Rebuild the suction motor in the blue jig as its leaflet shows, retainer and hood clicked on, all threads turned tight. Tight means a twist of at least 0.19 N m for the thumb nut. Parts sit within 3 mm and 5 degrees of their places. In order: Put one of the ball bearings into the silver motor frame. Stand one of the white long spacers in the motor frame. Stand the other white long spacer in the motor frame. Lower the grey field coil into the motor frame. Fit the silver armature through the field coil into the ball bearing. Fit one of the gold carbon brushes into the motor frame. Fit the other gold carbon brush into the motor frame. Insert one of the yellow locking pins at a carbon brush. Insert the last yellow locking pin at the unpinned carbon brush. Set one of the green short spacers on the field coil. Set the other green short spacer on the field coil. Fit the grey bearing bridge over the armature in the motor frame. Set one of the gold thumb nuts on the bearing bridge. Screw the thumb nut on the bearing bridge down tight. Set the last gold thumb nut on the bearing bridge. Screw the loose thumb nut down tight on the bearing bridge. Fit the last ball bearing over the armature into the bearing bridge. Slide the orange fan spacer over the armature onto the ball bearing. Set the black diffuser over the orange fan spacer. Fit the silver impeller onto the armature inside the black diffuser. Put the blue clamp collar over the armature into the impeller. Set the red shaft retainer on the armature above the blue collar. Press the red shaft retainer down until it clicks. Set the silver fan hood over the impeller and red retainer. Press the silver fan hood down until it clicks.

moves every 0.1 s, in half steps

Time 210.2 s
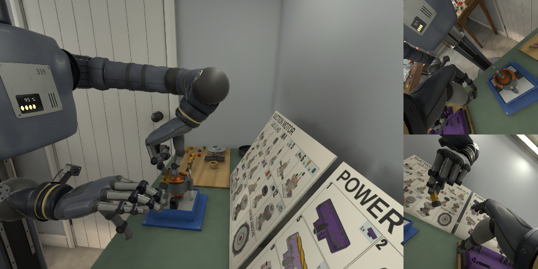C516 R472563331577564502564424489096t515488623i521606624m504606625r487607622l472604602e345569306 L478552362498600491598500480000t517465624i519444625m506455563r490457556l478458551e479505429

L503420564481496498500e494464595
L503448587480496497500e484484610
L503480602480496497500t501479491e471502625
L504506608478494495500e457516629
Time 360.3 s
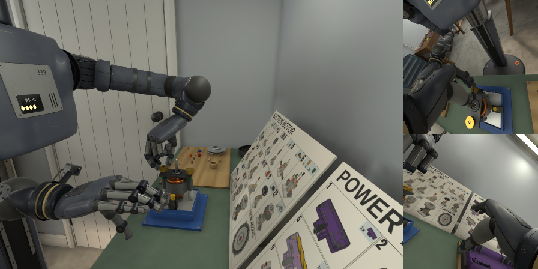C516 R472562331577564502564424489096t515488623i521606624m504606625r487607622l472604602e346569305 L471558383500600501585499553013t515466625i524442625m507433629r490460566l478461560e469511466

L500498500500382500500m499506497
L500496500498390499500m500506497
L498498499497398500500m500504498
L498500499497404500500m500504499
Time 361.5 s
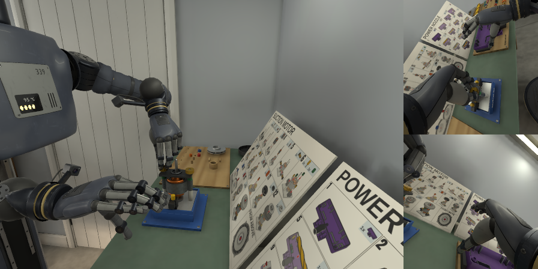C516 R471562331577564502564424489096t515488623i521606624m504606625r487607622l472604602e346569305 L471559382501600501460500592010t516466625i524442625m506439626r490460566l478461560e453523483

L503512505500600503500
L503512505500602503500m500506497
L505510504500606503500m500507497e540496455
L505510504500612503500t497499499
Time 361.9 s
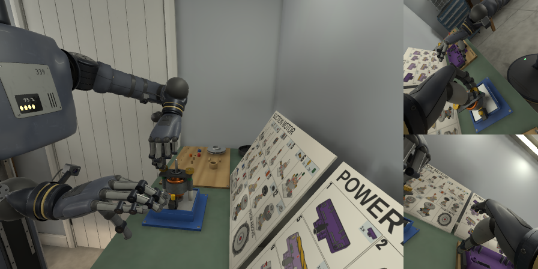C516 R471562331577564502564424489096t515488623i521606624m504606625r487607622l472604602e345569305 L471559382500600501532499595009t517465625i524442625m506439625r490460566l478461560e458520478

L506510502499618502500
L504510501499624502500t496500499m500508497
L506510499500626500500t497498499m500505498
L506510499502624501500t499488496i499504498m500507497r500500498l501500498e551474400
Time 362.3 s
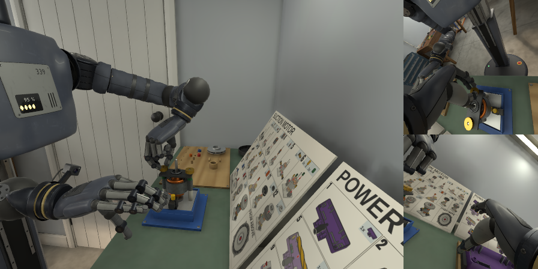C516 R471562331577564502564424489096t515488623i521606624m504606625r487607622l472604602e345568305 L471559382501600500593499536010t517466624i524442625m506440625r490460566l478461560e469521460

L506508499500624503500t501477491i498510496m499511495r500500497e548448408
L504504498500598503500t503466484i497515494m499517492l501500497e533456429
L502496497500550503500t503462480i497517493m499520490r500500497
L502494497499488502500t503463481i497516493r500500497l501500497
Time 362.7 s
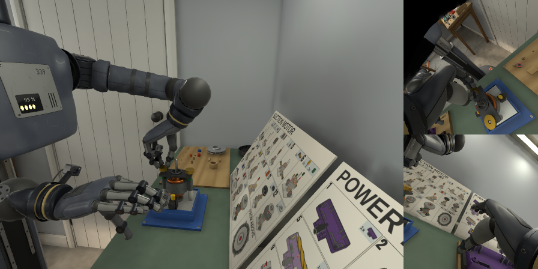C516 R472563331577564502564424489096t515488623i521606624m504606625r487607622l472604602e345568305 L471559382500600501596500472007t517464624i523443624m507439626r490460563l479461557e476513446

L501494498500430500500t502469484i498513494m498517491
L500494500498392499500t504477490i498509496m496514494r500500497l500500498e471504585
L501494498498378499500t503484494i499505498m496510496l500500498
L501496498498378499500t503489496i499502499m498508497r500499497l500500498
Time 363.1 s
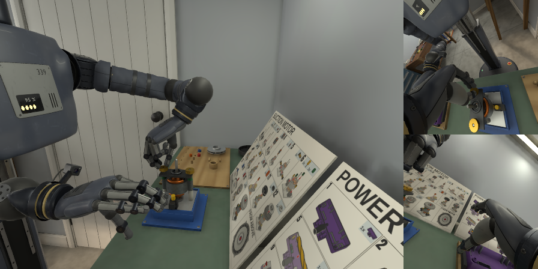C516 R472563331577564502564424489096t515488623i521606624m504606625r487607622l472604602e346569305 L471559383500600501593499537006t514463624i523444624m507438626r490460559l479461554e470515461

L501496498498378499500t502493497i500501499m499506497l500499498e447492596
L503496500498380499500t500511504i501496502m500502500r500500505l500500504
L504498501498388499500i501496502m499503499
L504500501498396499500
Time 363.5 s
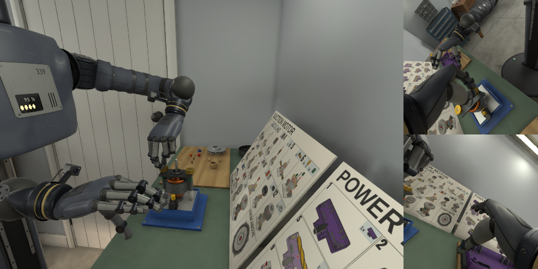C516 R472562331577564502564424489096t515488623i521606624m504606625r487607622l472604602e345568305 L471558382500600501532499595007t515462624i523442625m507438627r490460562l479461556e460513479

L502500501497404500500m499505498r500500502l500500502
L500500500500408500500t500501500r500500502l500500502e474522523
L500498500500426500500m500506498e481544508
L502500501498458499500r500500502
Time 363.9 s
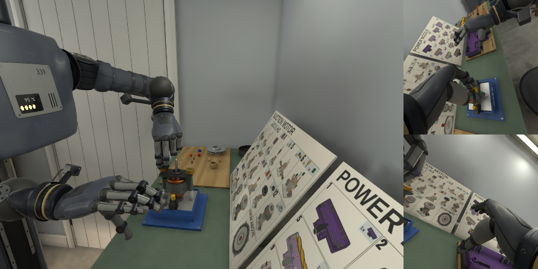C516 R472563331577564502564424489096t515488623i521606624m504606625r487607622l472604602e346569305 L471558382500600501469499595009t515465625i524441626m506442625r490460565l478461559e454517484

Lm500501500l501500501
Lm500498501
hold
L498504499502482501500e499524492
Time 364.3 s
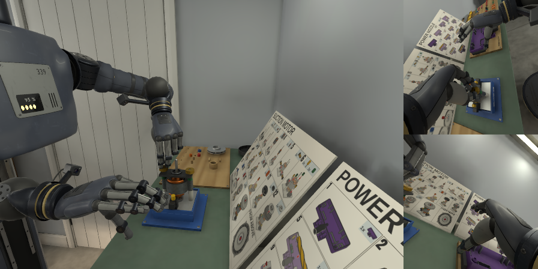C516 R472563331577564502564424489096t515488623i521606624m504606625r487607622l472604602e346568305 L471558382500600500463500593009t515465625i524441626m506442625r490460566l479461560e453518484

R500500500 L498510499503440500500e496570469
L500512497501430498500e499572463
L500512500500492500500
L500512503503564502500m500498501
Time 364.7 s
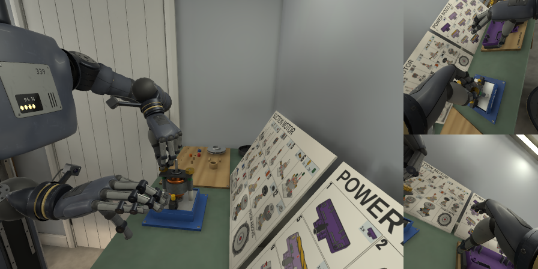C516 R472562331577564502564424489096t515488623i521606624m504606625r487607622l472604602e346568305 L471559381501600500440500580008t515466625i524441626m506443624r490460566l479461560e453527480

L499512504502594504500
L502510504500598503500m501496502
L503510502500602503500
L502510501500608503500t498501500
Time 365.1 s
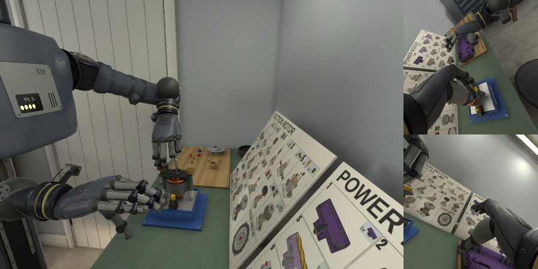C516 R471562331577564502564424489096t515488623i521606624m504606625r487607622l472604602e345568305 L471559382501600502505498600007t517465624i524441626m506443624r490460566l479461560e455522481

L502510501500612503500m501496503
L502510501500618503500t497501500m501495503
L503510500500622503500i500501500
L503510500500624503500i500501499m501494504e555488408
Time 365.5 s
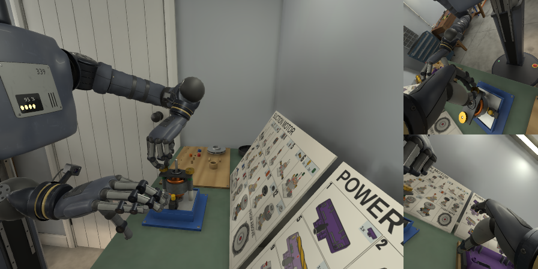C516 R472562331577564502564424489096t515488623i521606624m504606625r487607622l472604602e345568305 L471559382501600501578499563007t516465624i524441626m507443624r490460566l479461560e465523466

L503510500500624503500m500493504e553474404
L501510498500624503500e552440408
L501508498500612503500t498502500m500492505e544422418
L501500498502570501500e526440451
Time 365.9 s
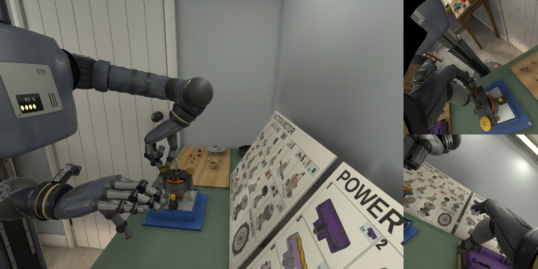C516 R472562331577564502564424489096t515488623i521606624m504606625r487607622l472604602e346568305 L472559382500600500598500481007t515465624i524441625m506444624r490460566l479461560e476511448

L500494500502516501500m501491505
L499496502500450500500t500500501m501491504
L499500504500402500500t501499500m500493502
L501500506500382500500i500500501m500501499e464506597
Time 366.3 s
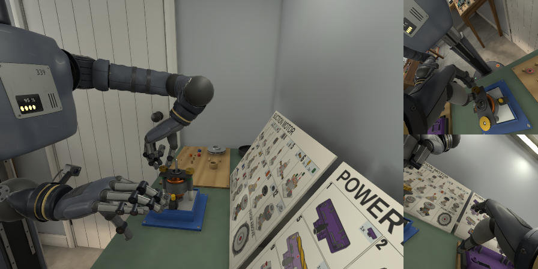C516 R472563331577564502564424489096t515488623i521606624m504606625r487607622l472604602e346569305 L472558382500600501600500506013t514466625i524441625m507435629r490460566l479461560e474510453

L500500503500378500500t501499500m499505497
L498498499498376499500t501500500m500506497e449494600
L498500499498378499500
L500498500498388499500m500503499
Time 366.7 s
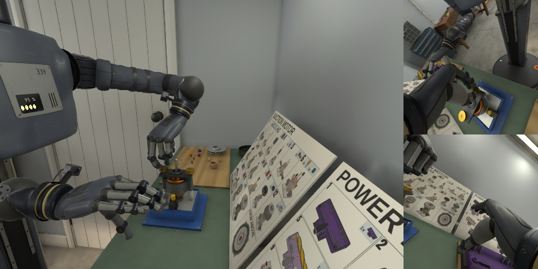C516 R472563331577564502564424489096t515488623i521606624m504606625r487607622l472604602e346568305 L471558382500600502558498581010t515465624i524441626m507439626r490460566l479461560e464509474

L499500502498400499500m500504499
L500500500498406499500e466480547
L498498499498412499500m500501500e474496530
L497498498498416499500m500499500e478530518
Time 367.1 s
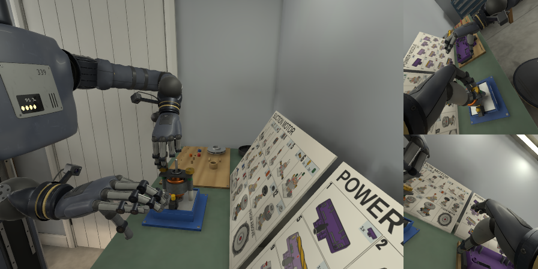C516 R472563331577564502564424489096t515488623i521606624m504606625r487607622l472604602e346569305 L471558382500600502492498600008t515465624i524441626m507442625r490460566l479461560e457507484

L498504499498410499500e481574498
L501512498500400500500e490606474
L503512500498424499500e495584468
L502512501500500500500
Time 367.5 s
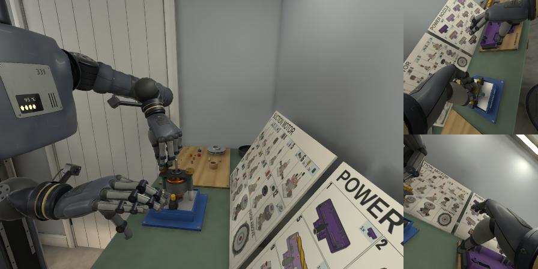C516 R472562331577564502564424489096t515488623i521606624m504606625r487607622l472604602e346569305 L471559381500600500436500576008t515465624i524441626m507442624r490460566l479461560e454523481

L502512504503566502500
L502510504503592502500m500497502
L503510502502596501500
L503510502500598503500m500496503
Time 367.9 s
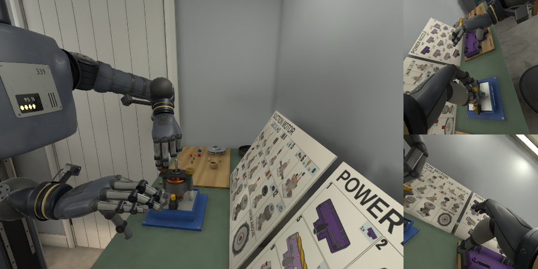C516 R471562331577564502564424489096t515488623i521606624m504606625r487607622l472604602e346568305 L471559382501600501486499599007t517464624i524441626m506444624r490460566l479461560e454518483

L504510501500602503500t498501500i500500499
L504510501500606503500t497501500m500495503
L504510501500614503500t497501501m500494504
L506510499499620504500t497502501m500493504
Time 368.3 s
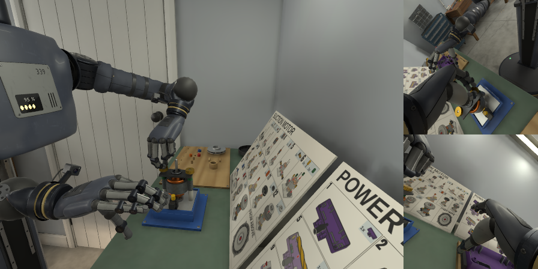C516 R471562331577564502564424489096t515488623i521606624m504606625r487607622l472604602e346568305 L471559382501600501558498581006t516464624i524441625m506444623r490460566l479461560e462519473

L504510498499624504500m501492505e557494402
L502510497500626503500m501491505e552484401
L502510497500626503500t497503501e548468400
L502508497500620503500t497503500m501490505e541452410
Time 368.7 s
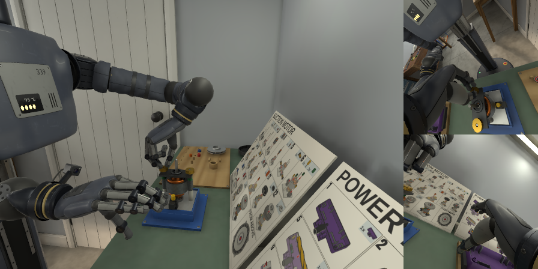C516 R472563331577564502564424489096t515488623i521606624m504606625r487607622l472604602e346569305 L471559382501600500600499505006t516464624i524441625m506444624r490460566l479461560e473515453

L502502497500580503500t497504500m501489505e526460439
L500496497502528501500m501489505
L498496499500462500500t500501500m501488505
L499498502500410500500t502498500
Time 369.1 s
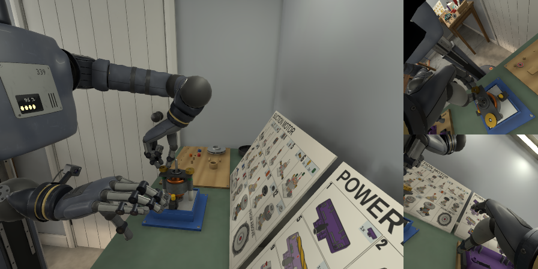C516 R472563331577564502564424489096t515488623i521606624m504606625r487607622l472604602e346569305 L472558381501600501598499482013t513468625i524441625m507438627r490460566l479461560e476510448

L499500504499384502500m500494502e467506594
L499500502499378502500m499504498
L500498500498376499500m499508497
L498498499498378499500m499507497e445488599
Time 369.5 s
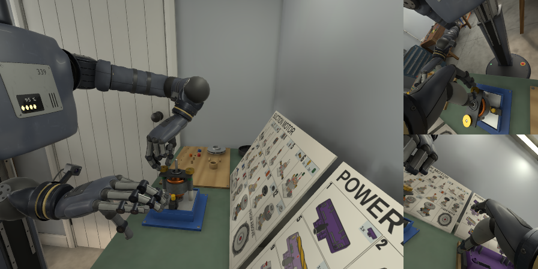C516 R472563331577564502564424489096t515488623i521606624m504606625r487607622l472604602e346569305 L472558382501600502577498564011t515465625i524441625m506437627r490460566l479461560e467512468

L498498499497386500500m500504498
L500498500497394500500
L500498500498402499500m500503498
L500498500498408499500m500504498
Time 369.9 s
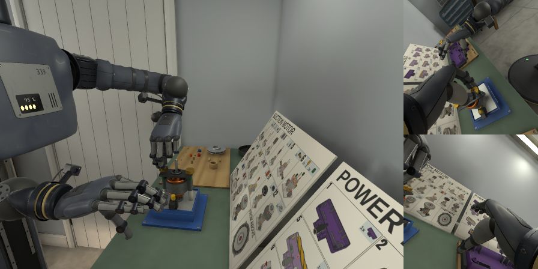C516 R472562331577564502564424489096t515488623i521606624m504606625r487607622l472604602e346569305 L471558382500600502510498600010t515465625i524441625m506439626r490460566l479461560e458509482

L500500500498412499500e476530517
L500504497498408499500m500501500e481580495
L501512498500400500500m500499501e485616468
L504512498498424499500e489596466
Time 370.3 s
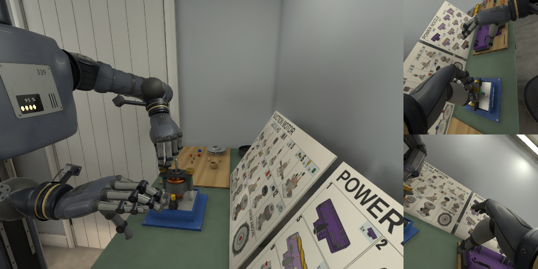C516 R472562331577564502564424489096t515488623i521606624m504606625r487607622l472604602e346569305 L471559382500600501446499584008t515465625i524441625m506442624r490460566l479461560e454522482

L502512501500500500500e487532494
L500512503503570502500
L502510504503596502500m500497502
L503510502500600503500m500496503
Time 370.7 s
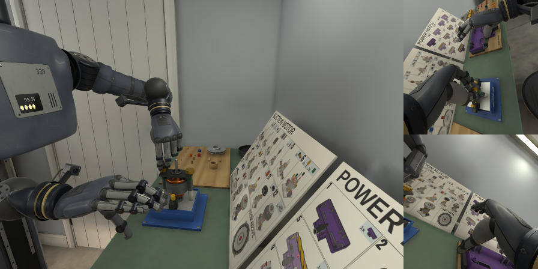C516 R471562331577564502564424489096t515488623i521606624m504606625r487607622l472604602e346568305 L471559382500600501471499596007t516464624i524441625m506444624r490460566l479461560e453523482

L504510501500602503500m500495503
L504510501499604502500m501494503
L504510501499608502500t498501500m501493504
L506510499500616503500m501492504
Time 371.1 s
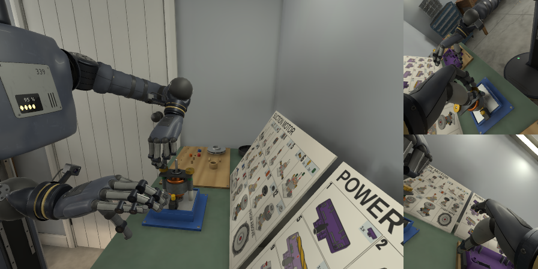C516 R471562331577564502564424489096t515488623i521606624m504606625r487607622l472604602e346569305 L471559382501600501544499590006t516464624i524441625m506444624r490460566l479461560e459522476

L504510498500622503500t497502500m501492504e559498409
L502510497500624503500m501491504e558488401
L502510497500624503500m501490505e552482398
L502508497500626503500e550458402
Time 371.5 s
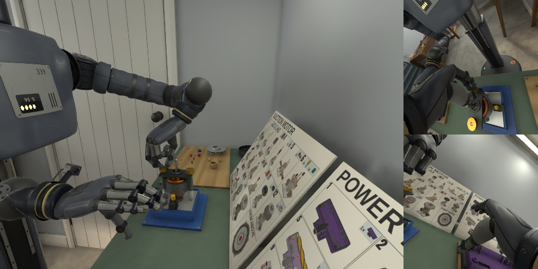C516 R472562331577564502564424489096t515488623i521606624m504606625r487607622l472604602e346569305 L471559382501600500597499523007t516464624i524441625m506444623r490460566l479461560e471520457

L501506496500614503500t497502501m501489506e540452414
L501500496503570502500m500488506
L500494497502516501500t499502501m500487506
L497496500500452500500t501500500
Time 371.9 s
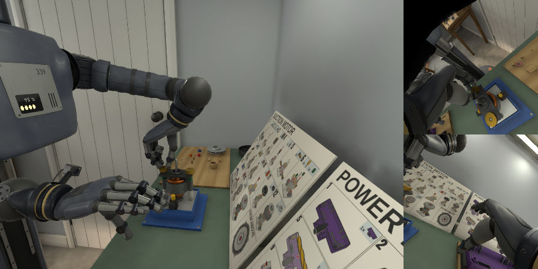C516 R472563331577564502564424489096t515488623i521606624m504606625r487607622l472604602e346569305 L472558381501600501596500473011t513467625i524441625m506440626r490460566l479461560e476513446

L498500503500402500500t502499499e477506574
L500500503499380502500m500502498
L500498503499378502500t501499500m500508497
L500498500498378499500m500508496e448498602
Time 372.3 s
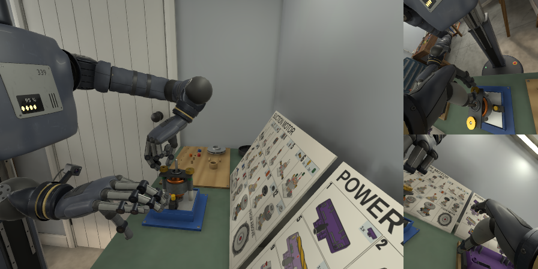C516 R472563331577564502564424489096t515488623i521606624m504606625r487607622l472604602e346569305 L472559382500600502587499549012t515466624i524441625m506436627r490460566l479461560e469515463

L498498499498378499500m500505498
L498498499498386499500
L500498500498394499500m500504499
L503498500498400499500
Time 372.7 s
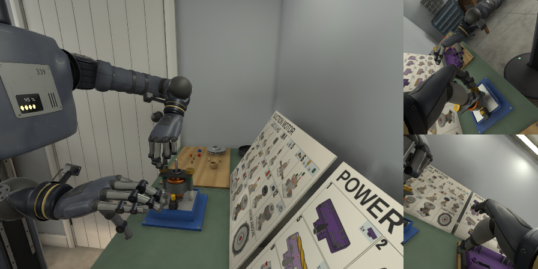C516 R472562331577564502564424489096t515488623i521606624m504606625r487607622l472604602e346569305 L471558382500600502522498597010t515465625i524441625m507438626r490460566l479461560e459513480

L501498498498406499500m500505498e471506533
L500500500498414499500e477538510
L500498500497444500500m500501499
L501498498
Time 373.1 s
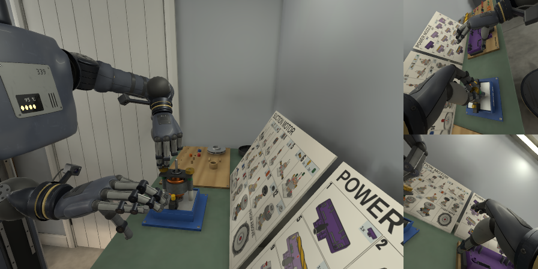C516 R472562331577564502564424489096t515488623i521606624m504606625r487607622l472604602e346569305 L471558382499600501465499594008t515465625i524441625m507443625r490460566l479461560e454518484

Lm500498501
L501502498
hold
hold
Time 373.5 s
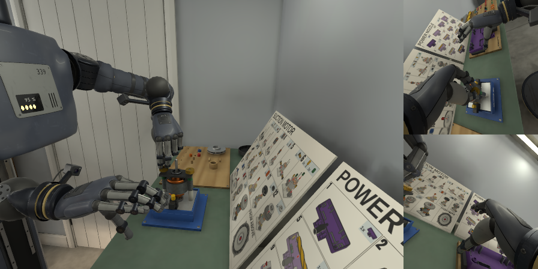C516 R472563331577564502564424489096t515488623i521606624m504606625r487607622l472604602e346568305 L471558382499600500464499593009t515465625i524441625m507441625r490460566l479461560e454518484

L499500502501474498500
L500502503500450497500
L500508500498440499500
L500514500500448500500
